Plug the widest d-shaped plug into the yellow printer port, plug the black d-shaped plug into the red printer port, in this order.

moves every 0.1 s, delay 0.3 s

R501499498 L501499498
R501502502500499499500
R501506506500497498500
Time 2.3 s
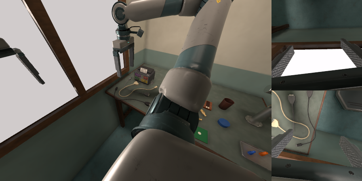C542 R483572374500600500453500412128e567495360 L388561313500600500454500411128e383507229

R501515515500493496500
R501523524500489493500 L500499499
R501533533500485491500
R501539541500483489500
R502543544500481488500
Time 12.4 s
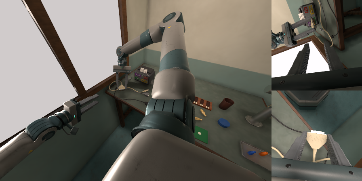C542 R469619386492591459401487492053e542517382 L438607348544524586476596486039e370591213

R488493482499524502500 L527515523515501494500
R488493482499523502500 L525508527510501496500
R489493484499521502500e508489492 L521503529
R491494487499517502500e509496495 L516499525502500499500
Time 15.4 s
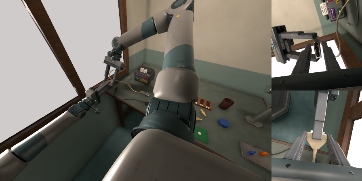C542 R449601380466589469413482546053e546506376 L450601382548493587488598514017e389592243

hold
hold
hold
R501499499 L500499498499500498500
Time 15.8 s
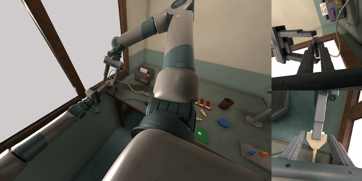C542 R449601380466589469413482546077e546506375 L450601382548493587488598514015e389592243

R501499499499500500500 L500499498492501484500
R501499499498500501500 L501499498483503468500
R500500499497499502500e505517507 L501498499474504453500
R500500498496499503500e507525510 L501498499469504444500
R500501498494499503500 L501498499467504440500
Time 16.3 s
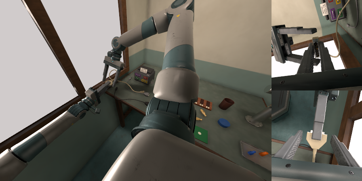C542 R449601380466589469413482546078e546506375 L450601381548494587493599511015e388592243

R500501498493499504500e510532511 L501499499466504438500
R500501498493499504500 L501499498466505438500
R500501498493499504500 L500499498466505438500
R500500498492499504500 L500499498466505438500
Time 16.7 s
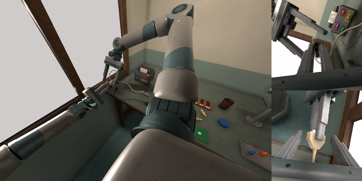C542 R449601380464586465413482546078e549512378 L450601382548494587549584479015e387585245

R500500498492499504500 L500498498465504437500
R500501498493499504500e503525507 L501499498465504437500
R500500499494499504500e505526506 L501498499465505437500
R501500498495500503500 L501499499465505437500
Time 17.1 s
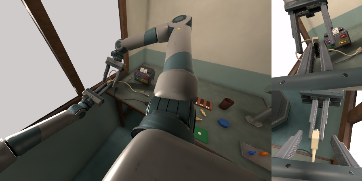C542 R448602379460581457413482546078e551521380 L450601381549493587586519453015e387578248

R501499499496500502500e503519504 L501498499466505438500
L501499498468504442500
L501499498472504449500
L501498498481503465500
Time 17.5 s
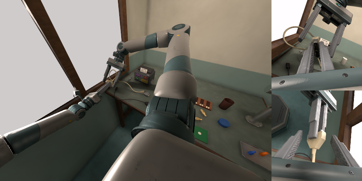C542 R448603380457576451413482547078e554528382 L450601382549494587568440458015e387573249

hold
R501499498 L501499498
hold
hold
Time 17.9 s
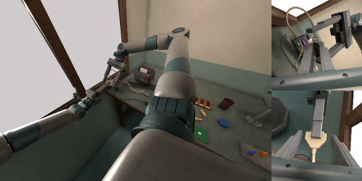C542 R448603379457574449414482547078e554531383 L450601382549493587518403483015e388571250

L501498498500500500500
hold
hold
hold
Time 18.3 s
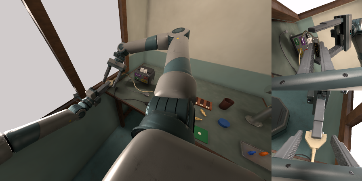C542 R448603379457574449414482547078e554532383 L450601381549494587512402486015e388571250

hold
hold
hold
hold
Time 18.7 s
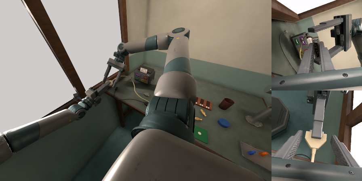C542 R448603379457574449414482547078e554532383 L450601381549494587512402486015e387571250

hold
R502498498501501500484
R503497498501501500460
R503497498501501500460
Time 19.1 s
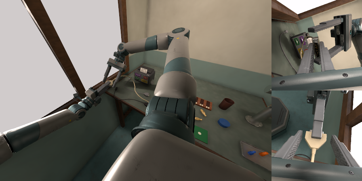C542 R448603379457574449414482547078e554532383 L450601381549494587512402486015e387571250

R502498499500501500490
R501498499500501500490
R501498499500501500490 L500500498500500500517
hold
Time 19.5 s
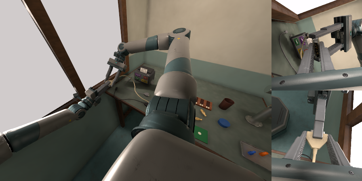C542 R449603379457575450414482547053e555532382 L450601382549494587512402486015e387571250

R501498498
hold
L500498498
R502499499 L498499494
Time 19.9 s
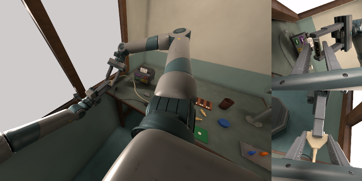C542 R449603379456575450414482548053e556532382 L450601381549494587512402486032e388571250

R503499501 L495499487
R506498503501498500500 L489500476
R509498504501496499500 L484499465e478498474
R514498504502491499500 L480497452e470495462
R519500504503487499500 L479494443500500500500e467494455
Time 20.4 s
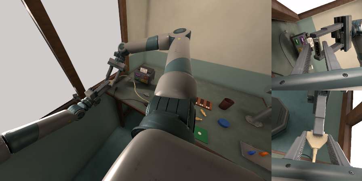C542 R449603379456575450414482548053e556532382 L449601380549494587512402486032e386571249

R525501503503482499500 L481492439e467492451
R528501502504479498500 L484489439e470490451
R530501502504477498500 L487488443e474489453
R529501502504477498500 L490488449e479490458
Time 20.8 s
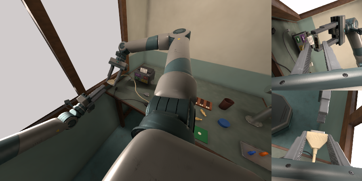C542 R452603381460576448411482543053e555532382 L444601369549494587512402486032e377571237

R530501502504476498500 L492490460e485491468
R530501502505476498500 L496493472
R531501503505476498500 L498495484
R531501504505476497500 L500497492
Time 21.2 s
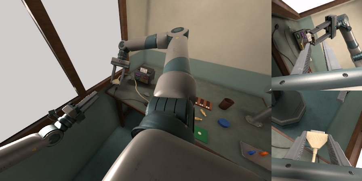C542 R462604383476579443403482517053e553531383 L438598348548494587513402487032e367568221

R531501504504476497500
R531501504504476497500
R530501504504476498500
R529501504504476498500
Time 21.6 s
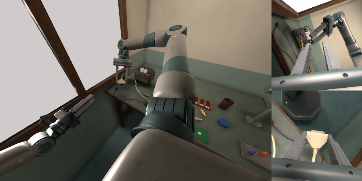C542 R472604384493582443402484489053e550529383 L436596341548494587512402486032e365566215

R528501505504477498500
R527502506504476498500
R524505507504476497500
R520507509503476497500
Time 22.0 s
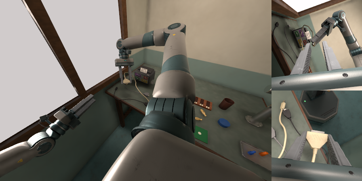C542 R482605386511584447409487461053e548527383 L436596341549494587512402486032e365566214

R516509510503476497500
R513509511502477497500
R512510512502477497500
R511511513502476496500
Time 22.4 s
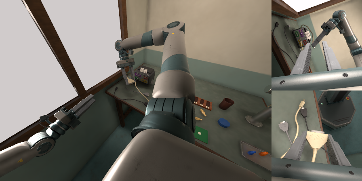C542 R490607389526586456422492438053e546525383 L436596341549494587512402486032e365566215

R511512513502476496500
R511512513502475496500
R510511513502476497500
R510510513502477497500
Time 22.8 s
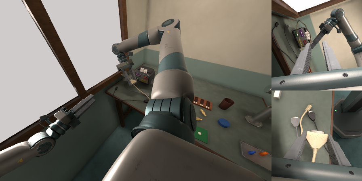C542 R493610392539585464439495421053e540523384 L436596341549494587512402486032e365566215

R510510513502477497500
R510511513502476497500
R509511514502476497500
R509511514502476497500
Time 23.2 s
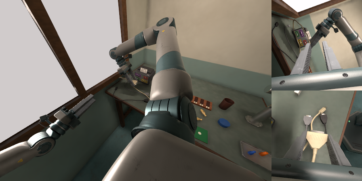C542 R497615397551583479463499407053e535522385 L436596341549494587512402486032e365566215

R508510514502476497500
R508510513502477497500
R508510513502477496500
R508511514502476496500
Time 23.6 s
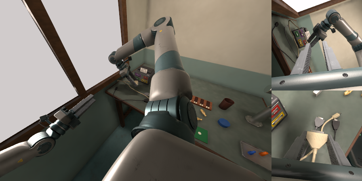C542 R500619402558582495490501401053e533522385 L436596341549494587512402486032e365566215

R508511514502476496500
R507511514501476497500
R507511514501476497500
R507511514501475497500
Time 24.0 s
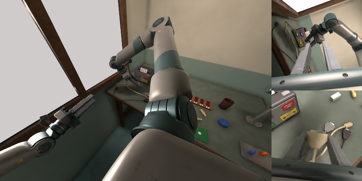C542 R503623408560578515520503402053e532522385 L436596341549494587512402486032e365566215

R506511513502476497500
R505510512502477497500
R505510512502477497500
R505511513501477497500
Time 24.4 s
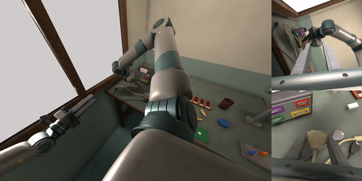C542 R505628413557576532547502412053e533523385 L436596341549494587512402486032e365566215

R506512514501478497500
R507513514501481497500
R508514514501486498500
R509514513501491499500
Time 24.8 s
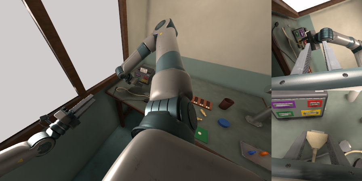C542 R507632418549573548569502427053e537524385 L436596341549494587512402486032e365566215

R508512511
R506509508
R503505504
hold
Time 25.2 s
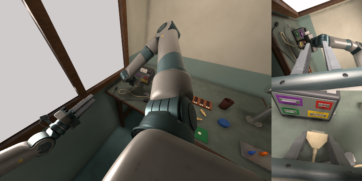C542 R509637423541571557581500441053e540527385 L436596341549494587512402486032e365566215

hold
R501498499
hold
hold
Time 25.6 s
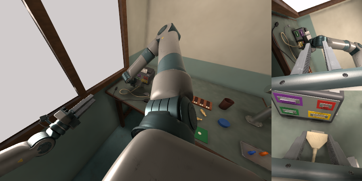C542 R511640425540571557582500442053e541528386 L436596341549494587512402486032e365566215

R503498502500499500500
R506498506
R509498511501498500500
R512499515501498500500
R512498516501498500500
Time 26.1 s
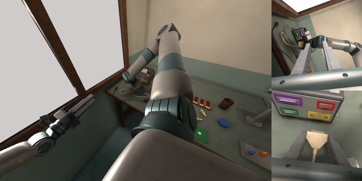C542 R511640425540571558582500443053e541528386 L436596341549494587512402486032e365566215

R511498514
R508498510
R506498507
R505498505
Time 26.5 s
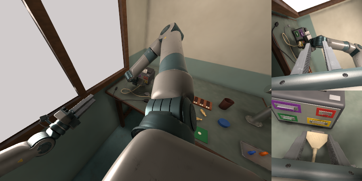C542 R515640431539571559583500444053e544528385 L436596341549494587512402486032e365566215

R505498504
R505498504
R504498504
R505498506
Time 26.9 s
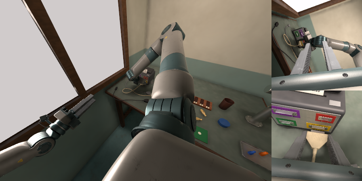C542 R517640433539571559583500445053e546528384 L436596341549494587512402486032e365566215

R507498508
R509498511
R511498514
R512498515502499499500
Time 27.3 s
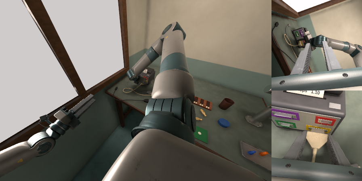C542 R517640435539571559583501445053e546527384 L436596341549494587512402486032e365566215

R512499516 L502499500
R512498515 L502499501
R512498515503500498500
hold
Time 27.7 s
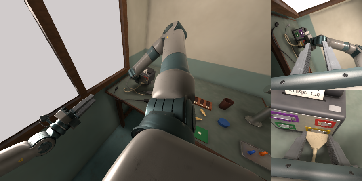C542 R519640437538573558583501445053e548526385 L437596342549494587512402486032e365566216

hold
hold
hold
R509498509
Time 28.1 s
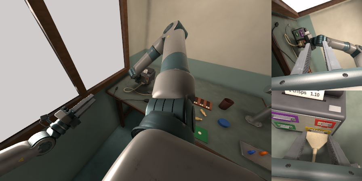C542 R519640437537573557583500445053e549526385 L437596342549494587512402486032e366566216

R505498504
R501498500
R500497497
L501499498
R501497497
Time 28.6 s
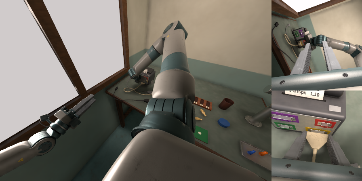C542 R519640436538573557583500445053e548526384 L437596342549494587512402486032e366566216

R500497497
hold
L500499497
R499497496
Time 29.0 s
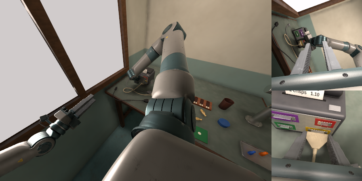C542 R518640435538571559583501445053e547527384 L436596341549494587512402486032e365566214

R499497496
R500497497
R501498498
R502498499500500500516
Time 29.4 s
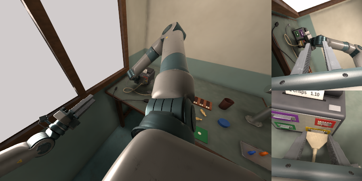C542 R518640435539571559583500445053e546527384 L436596341549494587512402486032e364566214

hold
hold
R501499500
R500497498
R498492495 L501498499
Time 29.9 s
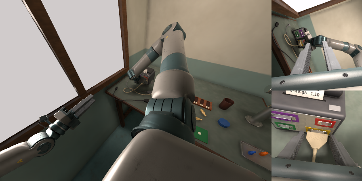C542 R518639436539570559583500445069e547527384 L436596341549494587512402486032e365566214

R494483489
R490473482
R488465475
R490460470498500501500
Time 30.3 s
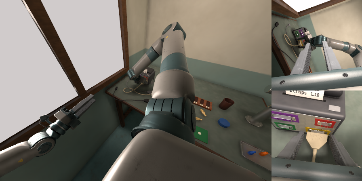C542 R518639435539571559583500445069e546527384 L436596341549494587512402486032e365566214

R500463468496500502505 L501499498
R515472468494501504500
R531484470491502506500
R544494471489502507500
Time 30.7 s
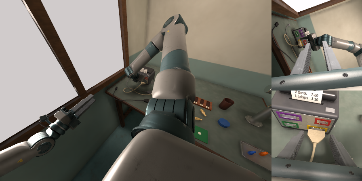C542 R514629429538571559584501445069e546518381 L436596341549494587512402486032e365566214

R552499472487502508500
R555501472487503509500
R556501472487503509500
R556501471486503509500
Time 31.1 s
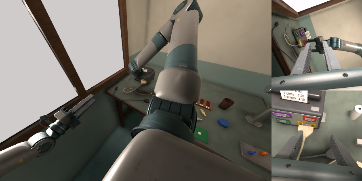C542 R522623419534578552583501444074e554506373 L436596341549494587512402486032e365566215

R556502472486503509500
R555502473487503509500
R551505475488502508500
R544511479490502507500
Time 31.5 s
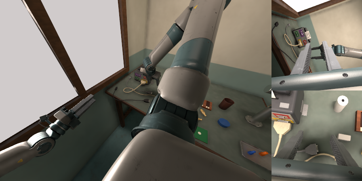C542 R540624410527588539582501442074e564494360 L436596341549494587512402486032e364566215

R533517485492501505500
R521523491495501503500
R511523495
R505519497
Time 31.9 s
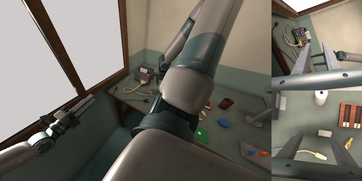C542 R557626402518595525580500440074e568487352 L436596341549494587512402486032e364566215

R502512499
R501505499
hold
hold
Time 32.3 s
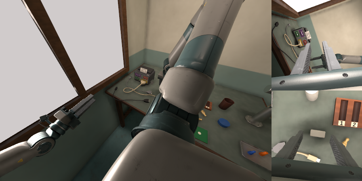C542 R562633400516597521580500440074e570491354 L436596341549494587512402486032e364566215

R501503499500500500492
R503508499
R504515500
R505521500
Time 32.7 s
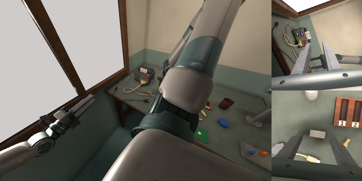C542 R562635400516596521580500440074e571492355 L436596341549494587512402486032e364566215

R505523501
R505522501
R504517501
R502511500
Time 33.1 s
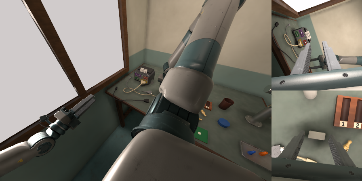C542 R564640400516597520580500439066e572496357 L436596341549494587512402486032e364566215

R500505500
R500502499
hold
R501499499500500500480
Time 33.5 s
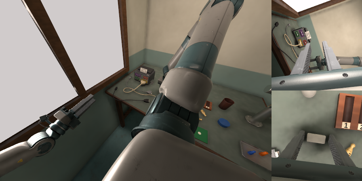C542 R565646401516597521580500440066e574502360 L436596341549494587512402486032e364566214

hold
hold
R500499498
hold
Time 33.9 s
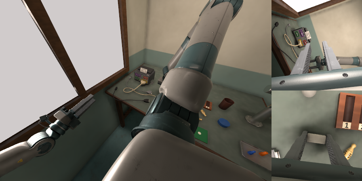C542 R565647401516597520580500439049e574503361 L436596341549494587512402486032e364566215

R500497498501500500496
R500495499501501500500e502499498
R499493499500505500500e500498499
R499492499500510500500
R498494499500515500500
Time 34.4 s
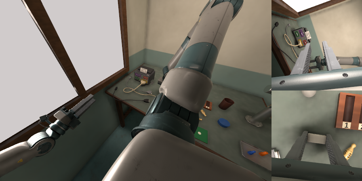C542 R565646401516596521580500439049e575503360 L436596341549494587512402486032e364566215

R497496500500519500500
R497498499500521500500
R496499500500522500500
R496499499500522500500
